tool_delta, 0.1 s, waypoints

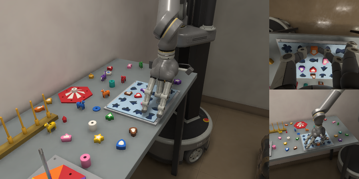R 108 440 710, 0 100 0, -49 0 -87, 22, tips 0 -24 176, 30 111 168, 0 22 178, -30 111 167. Base. Camera 1278, -1 49 87, 100 2 0

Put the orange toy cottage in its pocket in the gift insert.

R500500500500500498485t500502499i500506495m500495498r500500500 B501500500
